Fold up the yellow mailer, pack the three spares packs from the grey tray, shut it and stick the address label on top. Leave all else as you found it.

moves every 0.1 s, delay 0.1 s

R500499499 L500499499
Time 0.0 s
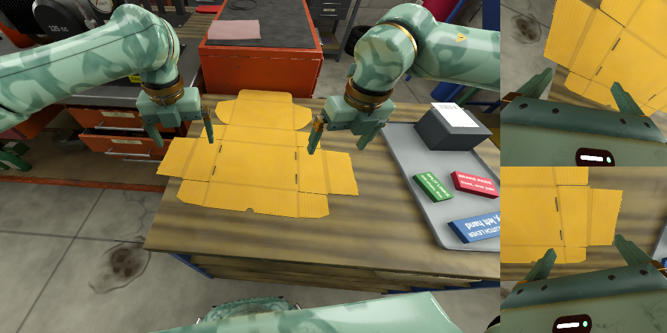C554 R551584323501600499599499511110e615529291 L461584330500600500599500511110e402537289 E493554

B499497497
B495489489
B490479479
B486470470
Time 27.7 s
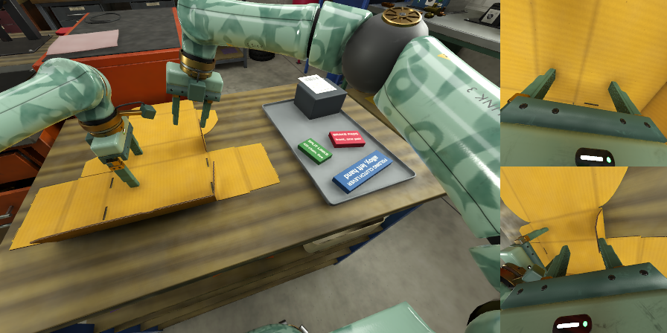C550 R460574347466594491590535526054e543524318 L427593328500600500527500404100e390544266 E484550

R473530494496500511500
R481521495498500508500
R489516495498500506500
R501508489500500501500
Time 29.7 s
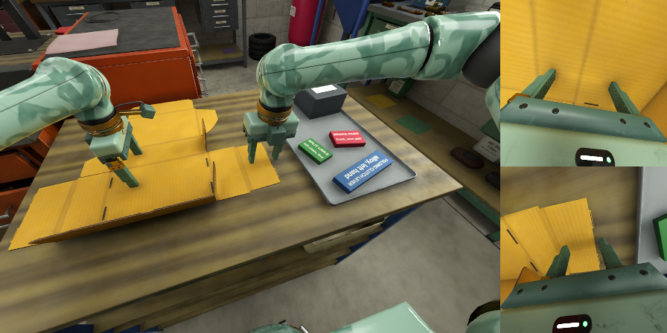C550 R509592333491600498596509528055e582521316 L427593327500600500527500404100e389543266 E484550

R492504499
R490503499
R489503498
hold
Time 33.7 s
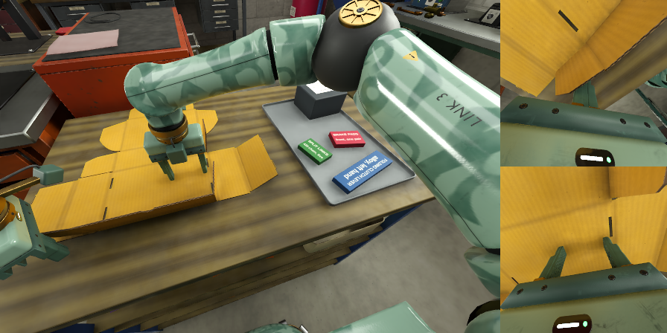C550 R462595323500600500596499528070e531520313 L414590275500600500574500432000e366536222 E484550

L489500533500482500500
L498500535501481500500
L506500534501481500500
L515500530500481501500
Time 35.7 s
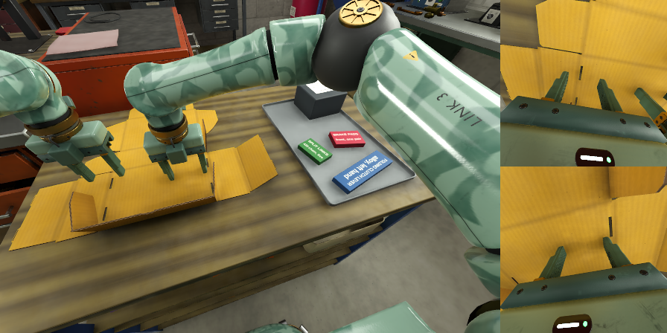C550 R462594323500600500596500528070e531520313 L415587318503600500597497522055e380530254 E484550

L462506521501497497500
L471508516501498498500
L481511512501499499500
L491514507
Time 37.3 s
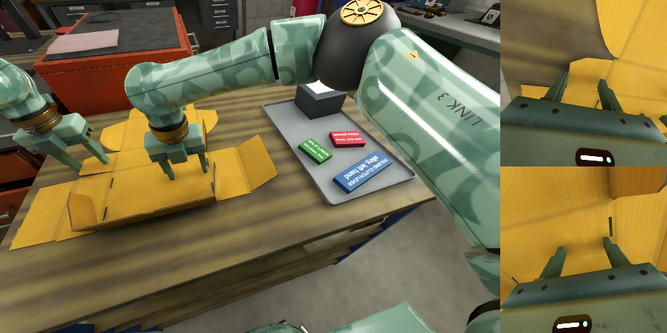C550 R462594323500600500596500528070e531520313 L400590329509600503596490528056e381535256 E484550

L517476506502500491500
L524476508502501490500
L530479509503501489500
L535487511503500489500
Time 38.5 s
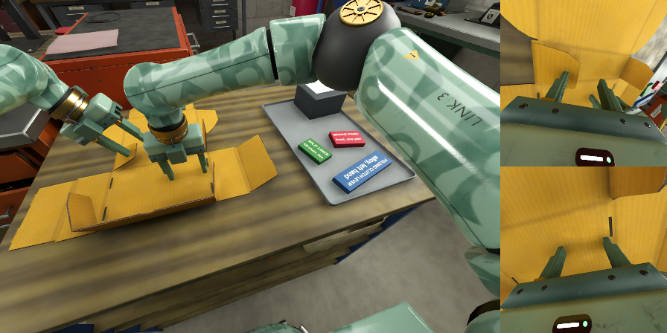C550 R462594323500600500596500528070e531520313 L429584337547587513584451524055e384541261 E484550

L492484498504516510538
L487473497505521515500
L484471496505524518504
L483478496505527516500e505479505
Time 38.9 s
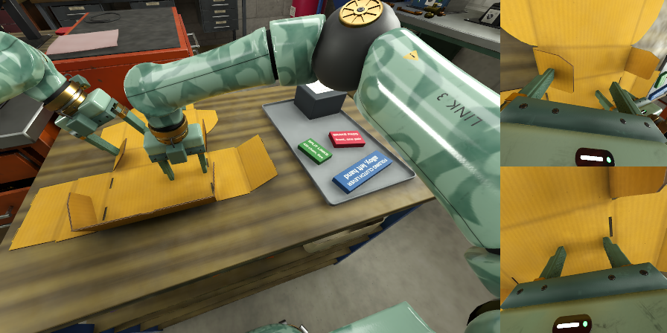C550 R462594323500600500596499528070e531520313 L427579336538592510592461503104e386537262 E484550

R500512500 L484487496504529512500
R497504498 L484494496502532510500
R492497496 L484497496502535509500
R480494490 L483500495502538509500
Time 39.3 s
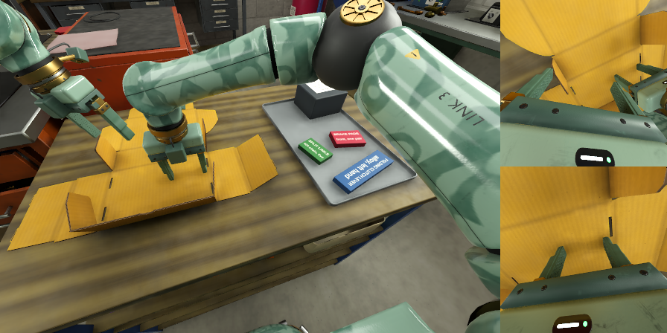C550 R462594323501600500596499528070e531520313 L420571333522597503590481461109e388530264 E484550

R472494485500500501540 L482501494502538509500
R474498485 L483502494502537508500
R481501490 L485504494501536508500
R490505495 L487509495501529507500
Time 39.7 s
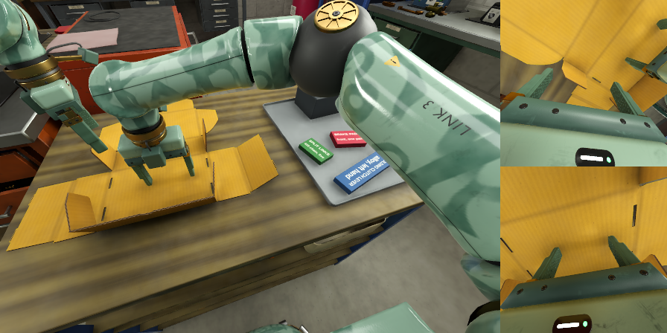C550 R452592318500600500596500528103e522520308 L413571331510600497556492418109e389532265 E484550

R497510497 L490515496501520505500
R500512499 L494524498501510503500
R501513499 L498531499
R501514499 L499529500
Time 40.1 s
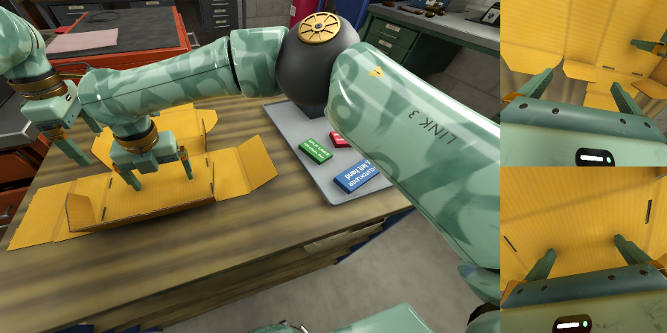C550 R449594317500600500596500528110e519522307 L408578330501600497528497404109e388537264 E484550

L500523500
L501512497
L502504493
L502500493
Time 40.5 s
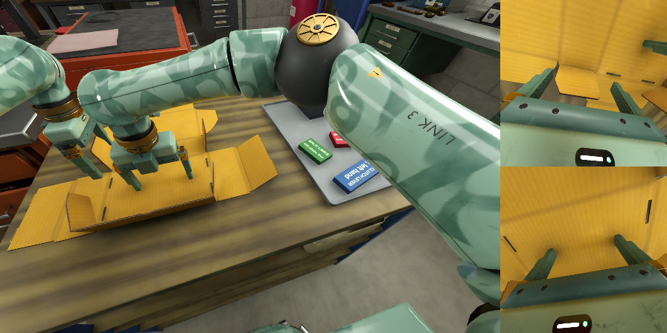C550 R449594317500600501596500528110e519522307 L408587329500600497528497404109e387543263 E484550

L502499494
L502496495
L502494493
L502492492498500499500
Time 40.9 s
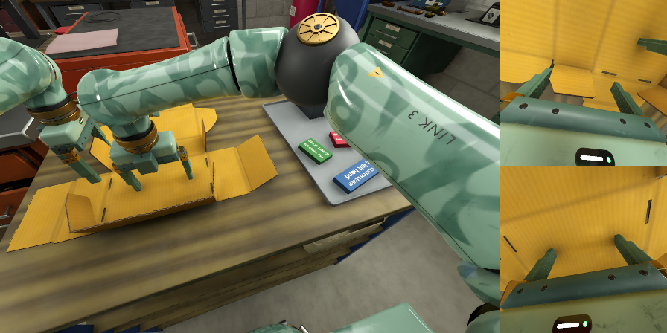C550 R449594317500600500596500528110e519522307 L409586327500600498528498404110e385542260 E484550

L503491491496500499500
R500514501 L504489490495501498500
L504487487495501498500
L504488484494500498500
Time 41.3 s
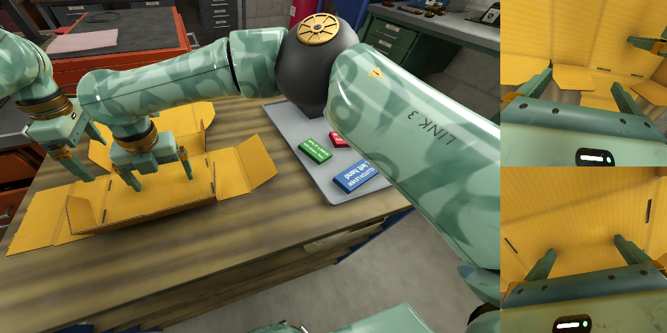C550 R449594316501600500596499529110e519522307 L409581324501600496528496404110e383539259 E484550

L506488481493500498500
L507490478493500498500
L507492475493501498500
L508496473493501497500
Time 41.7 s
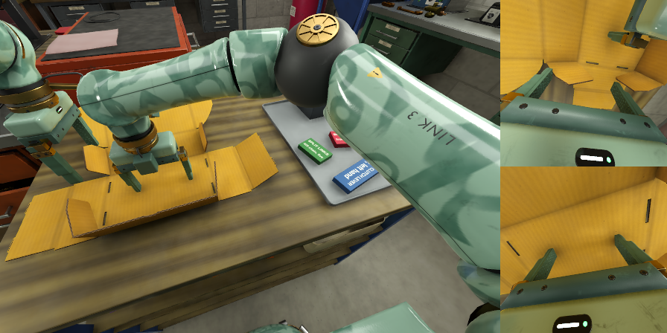C550 R449594316501600500596499529110e519522307 L411575317502600491528491405110e381533257 E484550

L508501474493500498500
L507506476
L505510479
L504512483497500499500
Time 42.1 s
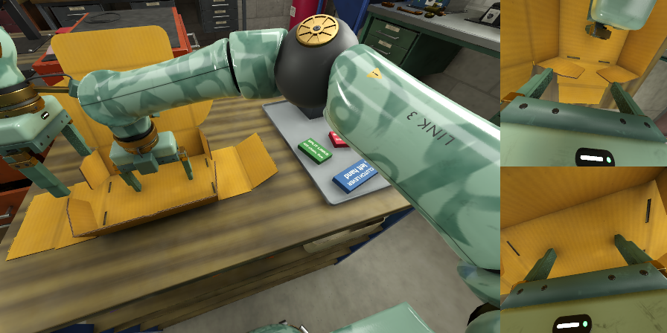C550 R449594317500600500596499529110e518523308 L415572306503599487528487405109e378530252 E484550

L502513488499500499500
L500513496500500500500
L498512503501500501488
L497512507501499501500
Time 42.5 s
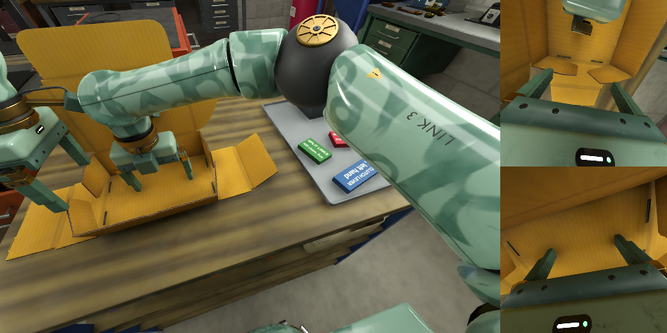C550 R449594317500600500596499529110e518523308 L416573302503600492527491404108e375532248 E484550

L497512508501499501486
L497514507502500501500
L497514506504500501490
L498514505502500501500
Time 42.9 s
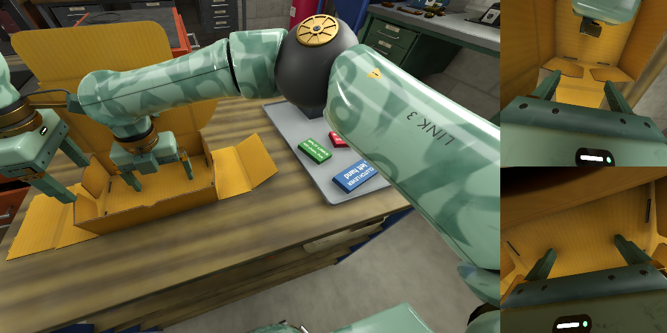C550 R449594317500600500596499529110e518523308 L415575304500600498528498404081e375534248 E484550

L499512503499500500488
hold
hold
hold
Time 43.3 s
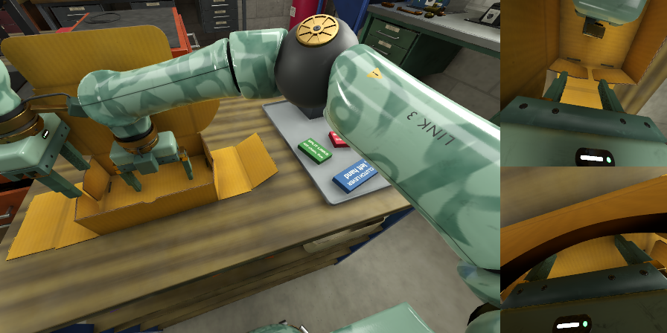C550 R449594317500600500596499529110e519523308 L415576305499600502528502404058e374535247 E484550

R502502501 L499509502499499500500
R506489501 L499509502501499501500
R513470503e515476503 L499510501502498501500
R520456505500500501460e524467503 L499510500501498501500
R528456506499499503460 L499510499501498501500
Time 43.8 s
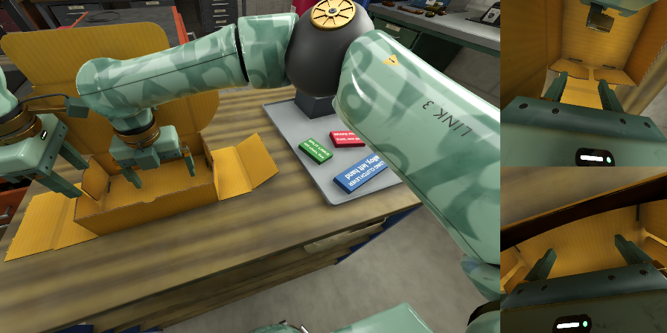C550 R452588317500600500596500528110e522518308 L415576305498600507529507405058e374535245 E484550

R534461508498498505460 L499510499502498501500
R540466511497497508460 L500510499502498501500
R543473512496496511460 L500509498501498501500
R546485515495497512460
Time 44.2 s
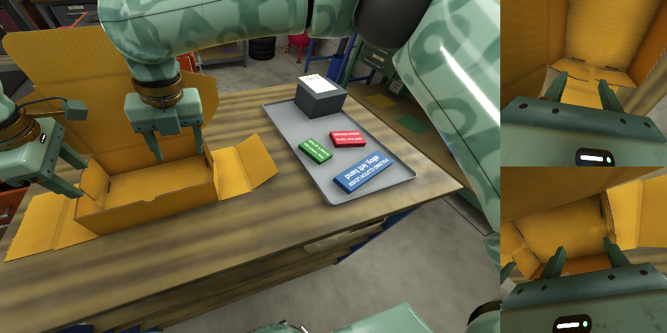C550 R467571320492600498595508531068e542507312 L415576305496599512531512406058e373536243 E484550

R548496517494499513463 L501509499
R549501517494500513500
R550504517495500513500
R547509517495500513500
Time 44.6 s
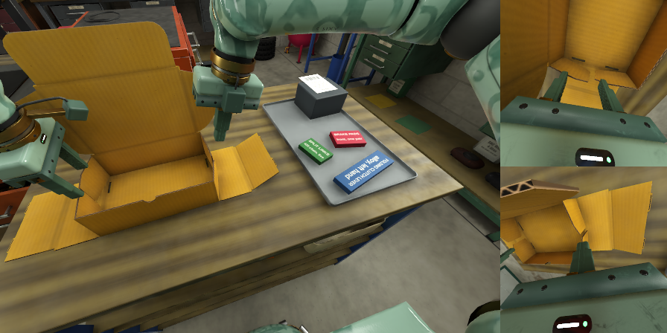C550 R487567326473596491590529531000e572513315 L415576305496599512532513406058e373536243 E484550

R546514517495500512500
R544521516496500511500
R540527514497500509500e537526484
R535531513497500507500e529523485
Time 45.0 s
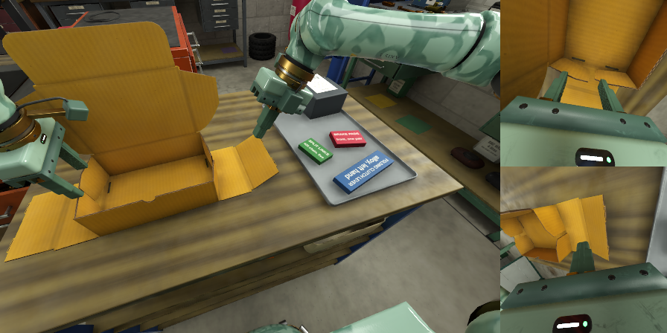C550 R507573333455588485583548529000e596526310 L415576305496599512532512406058e373536243 E484550

R527530510497500507500e522521487
R514530505498500506500
R501529501498500505500
R487521496499500503500
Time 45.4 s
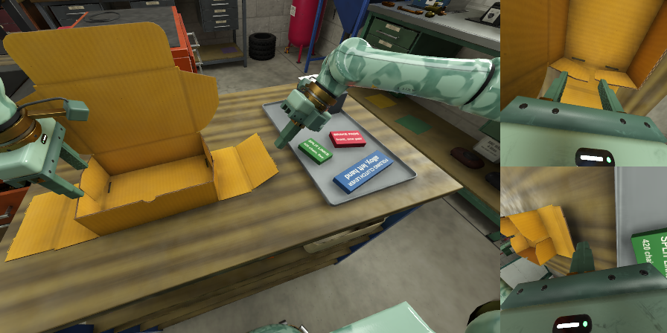C550 R519586337446582481577558527000e606536305 L415576305495599512532512406058e373536243 E484550

R478512493499500502500
R473504491499500502500
R472501490
R473499491500500502500
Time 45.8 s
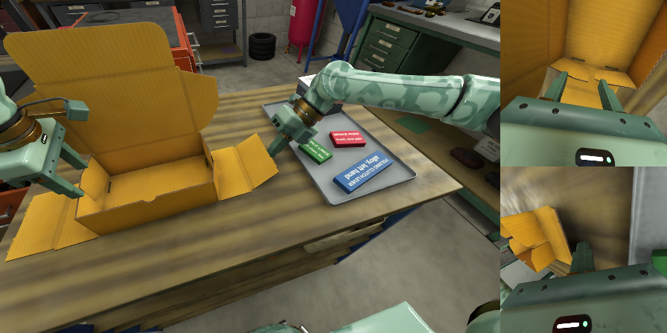C550 R511592335442579479575561526000e603540307 L415576305495599512532512406058e373536243 E484550

R474498490
R476498491499500501500
R481493494499500501500
R489485497499500503500
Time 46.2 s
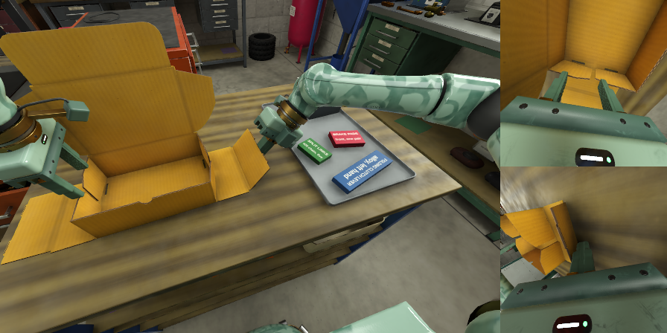C550 R501591331440577479573563525000e597540311 L415576305495599512532513406058e373536243 E484550

R492484497499500505512
R491484497498500506500
R489485497498500506528
R487488496498500506500e498499501
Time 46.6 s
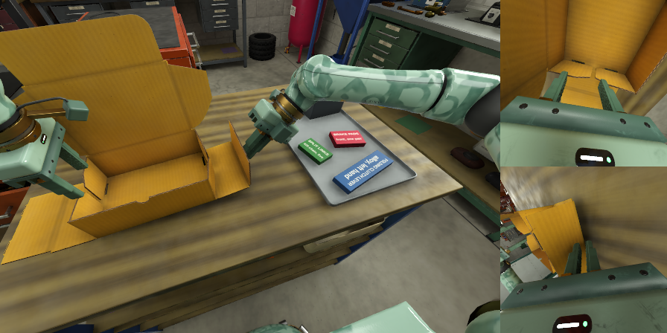C550 R497584330436573478569568524012e597539311 L415576305496599512532512406058e373536243 E484550

R486490496497500507518e498500501
R485491495497500507500
R484492495498500505510
R483492494
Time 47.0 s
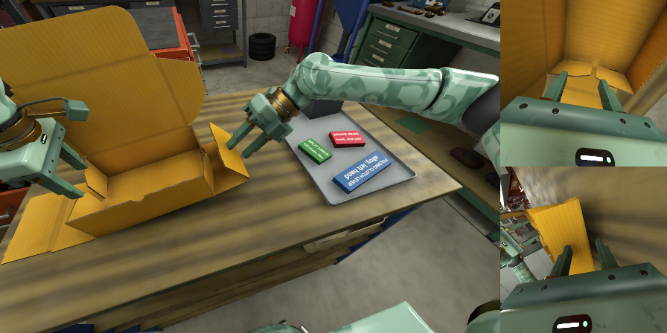C550 R492580328429566475563575522045e596539312 L415576305496599511532512406058e373536244 E484550

R482492494500500499500
R479492493501500497497
R478493493501500496491
R478495493501500496500 L498512501501499500500
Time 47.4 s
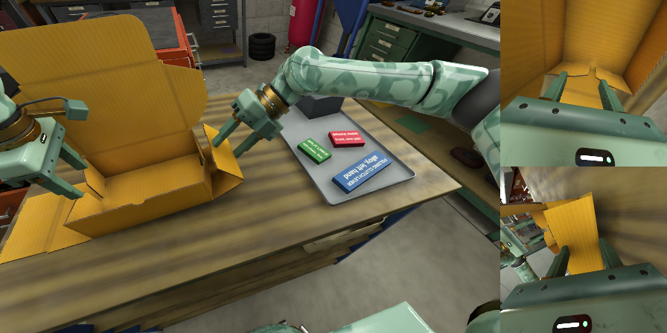C550 R485576326430567476564574522054e591537314 L415576305496599510532511406058e373535244 E484550

R480497493502500495495 L498512500498500499500
R480502493503500490500 L498512500496500499500
R482506494505500485500 L498512500496500499500
R485510495506500483500 L497512500496500499500
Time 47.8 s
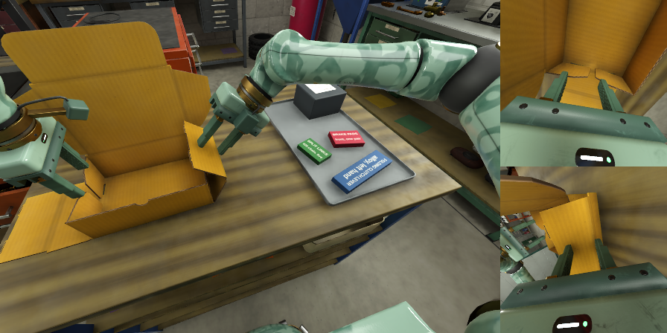C550 R478573324437575478571567524042e581530317 L415576305496599511532511406057e373536244 E484550

R488514496507500483504 L497512500495500499500
R491520498509501484500 L497513500495500499500
R493525499512502485500 L498513501495500498500
R496519503515503488500 L497513501494500498500
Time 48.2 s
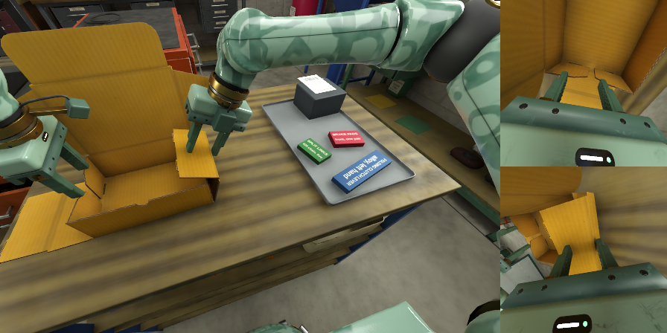C550 R474575322457590488584544530046e567519318 L415576305497600508532508406057e373535245 E484550

R499513504516503491495
R499515506517503491500 L497513501496499500500
R501520508517503490494e473480492 L497513502496499500500
R502527510518504490500e471485493
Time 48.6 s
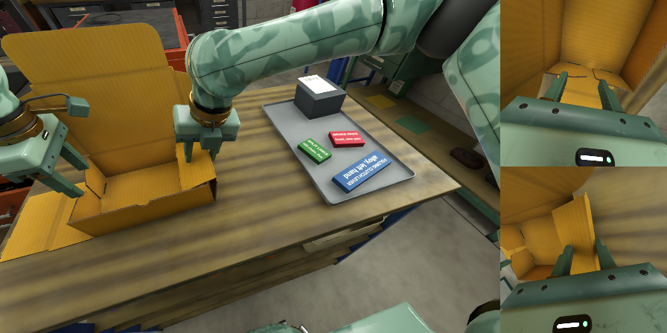C550 R472579323469594512590525534042e559510317 L415576305499600505532505405057e374535246 E484550

R503532513518504490495 L498513503
R504536515518504489500
R502528513517503491500
R501509505511502495500
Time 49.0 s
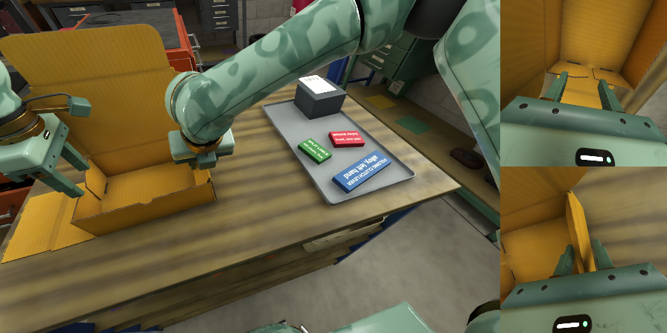C550 R472587325479591536594508534037e548505313 L415576305499600504532504406057e374535246 E484550

R502503503504501497500
R504502504
R506502505500500499483
R508502505
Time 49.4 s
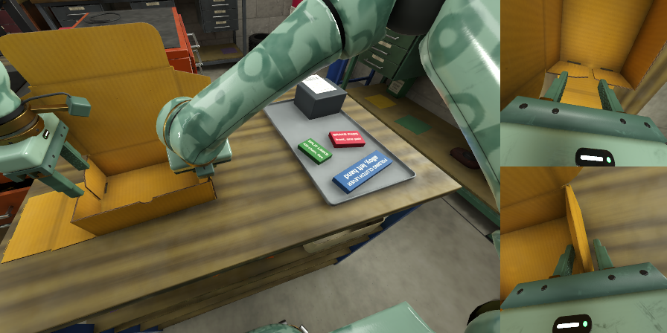C550 R473589325483587545594501533037e543504312 L415576305499600504532505405057e374535246 E484550

R509501505500501498479
R507500504
hold
R504500504500501500496
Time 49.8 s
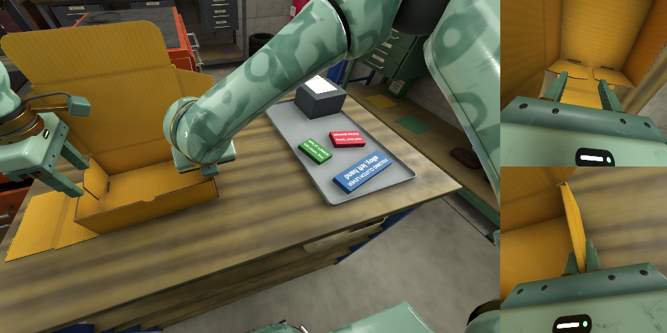C550 R474590326484588545594500534010e545504312 L415576305499600504532505405058e374535246 E484550

hold
R504499503500501500504
hold
hold
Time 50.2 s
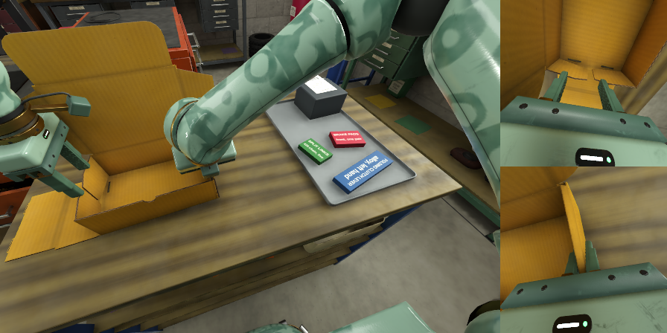C550 R475590326484588545594500534009e545504312 L415576305499600504532504405058e374535246 E484550

R503499503
hold
hold
hold
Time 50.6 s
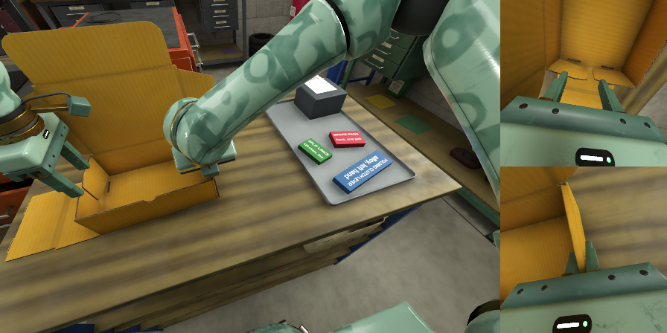C550 R475590326484588545594499534009e544504312 L415576305499600504532504405058e374535246 E484550

R504499503500502501510
R505499504500502501508
R505500504
R503503503
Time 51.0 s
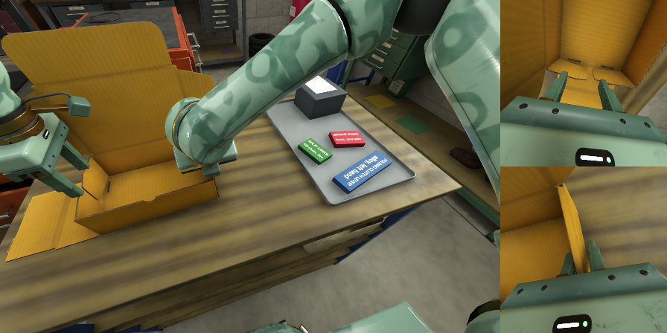C550 R475590327484588546594500533018e545504312 L415576305499600504532505405058e374535246 E484550

R503504503
R502506502
R502509502500501499495
R503512502
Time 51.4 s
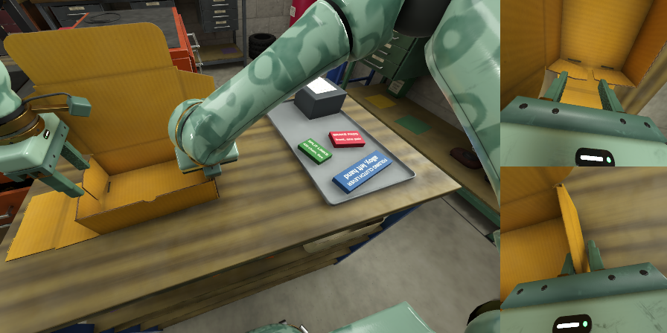C550 R475591327483587546594501533018e545505312 L415576306499600504532505405058e374535246 E484550

R504515503
R504516503
R504516504 L499512500
R504516504
